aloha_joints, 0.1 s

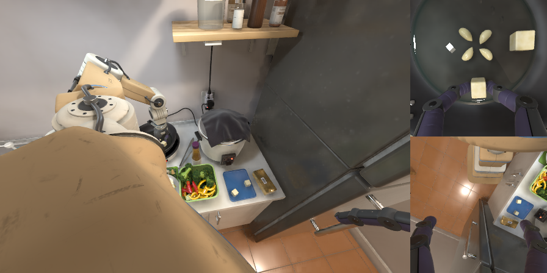R joints 155 8 -113 114 -46 53 115, 260 -83 473, 0 0 -100, 0 100 0, 126, tips 0 -74 146, 0 74 147. L joints 82 89 -127 88 -48 -6 -64, 169 637 83, -6 12 -99, 90 44 0, 19, tips 0 18 146, 0 -17 146. Torso joints 696. Base. Head 54 47. Camera 60 69 705, 40 55 -73, 81 -58 0
[1.428, 1.548, -2.217, 1.532, -0.843, -0.102, -1.114, 0.15, 0.000, 0.018, 0.146, 0.000, -0.017, 0.146, 2.713, 0.135, -1.967, 1.997, -0.806, 0.928, 2.008, 1.00, 0.000, -0.074, 0.146, 0.000, 0.074, 0.147, 0.696, 0.000, 0.000, 0.000, 0.950, 0.819]

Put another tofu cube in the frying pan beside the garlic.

[1.431, 1.547, -2.214, 1.532, -0.851, -0.103, -1.113, 0.18, 0.000, 0.021, 0.146, 0.000, -0.021, 0.146, 2.713, 0.135, -1.967, 1.997, -0.806, 0.928, 2.008, 1.00, 0.000, -0.074, 0.146, 0.000, 0.074, 0.147, 0.696, 0.000, 0.000, 0.000, 0.949, 0.818]
